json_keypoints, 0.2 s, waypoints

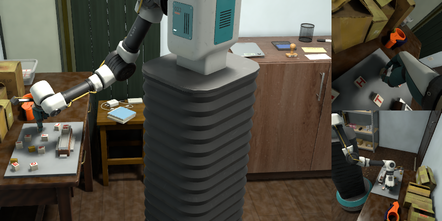R 321 -546 787, 1 0 -100, -39 -92 -1, 8, tips 15 31 123, 16 63 125, 6 44 71, -10 40 63, -21 39 57. Base. Camera 1103 974 1712, -62 -63 -46, -72 70 1
{"arm": {"points": [319.9, -546.6, 906.8, 326.1, -533.5, 786.9, 315.5, -558.9, 786.7], "thumb": [15.2, 30.8, 123.4], "index": [15.7, 62.7, 124.6], "middle": [6.2, 43.9, 71.4], "ring": [-10.0, 40.0, 63.4], "little": [-21.2, 39.4, 57.3]}, "base": [0.0, 0.0, 0.000]}

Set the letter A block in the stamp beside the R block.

{"arm": {"points": [320.8, -546.8, 914.8, 324.7, -537.0, 794.8, 316.8, -555.4, 794.8], "thumb": [20.2, 67.7, 105.4], "index": [23.7, 25.7, 104.6], "middle": [6.2, 43.9, 68.4], "ring": [-10.0, 40.0, 61.3], "little": [-20.2, 40.4, 55.3]}, "base": [0.0, 0.3, 0.000]}
